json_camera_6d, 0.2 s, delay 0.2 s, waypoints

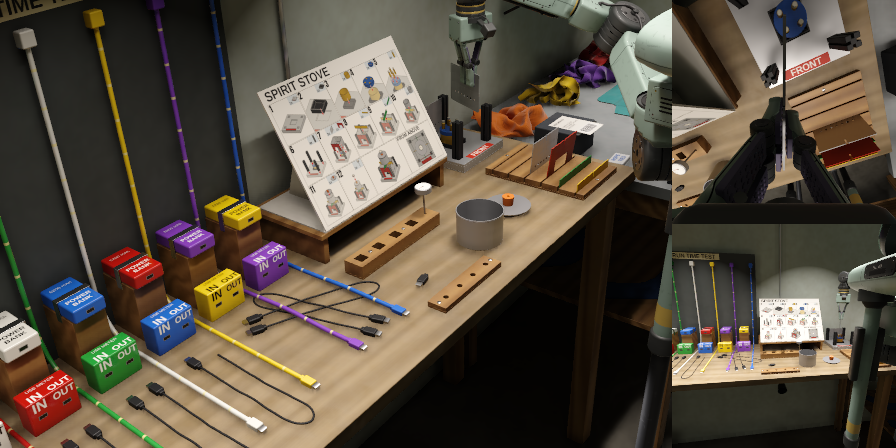R 309 -338 1813, 7 87 48, 91 -26 33, 1. Base. Camera 1703, -8 -87 -49
{"arm": {"position": [0.309, -0.338, 1.813], "rotation": [-0.414, -0.413, 0.811, 0.907, -0.260, 0.330], "gripper": 0.001}, "base": [0.000, 0.000, 0.000]}

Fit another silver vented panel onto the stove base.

{"arm": {"position": [0.255, -0.336, 1.848], "rotation": [-0.743, -0.286, 0.605, 0.666, -0.409, 0.624], "gripper": 0.000}, "base": [0.000, 0.000, 0.000]}
